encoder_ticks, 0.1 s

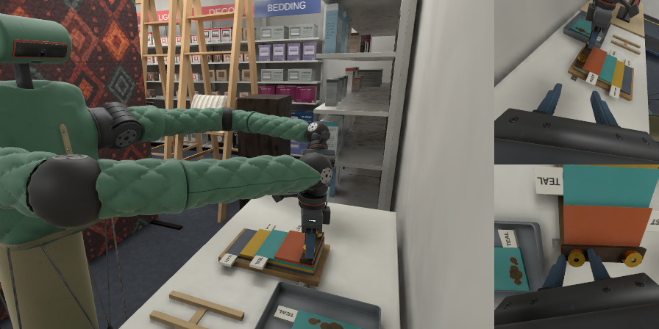R joints 92 -9 -97 65 -86 84 -138, 785 350 81, 0 0 -100, -52 85 0, 41. L joints -34 84 33 103 -52 59 -61, 672 606 159, 41 -67 -62, -85 -52 0, 55. Torso joints 639. Camera 1125 -296 530, -61 73 -30, 77 64 -1
3090,1947,941,2786,1075,2999,475,41,1666,3009,2428,3215,1462,2722,1349,55,639

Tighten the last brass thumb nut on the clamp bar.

3088,1947,943,2786,1072,3001,333,41,1666,3009,2428,3215,1462,2723,1349,55,639
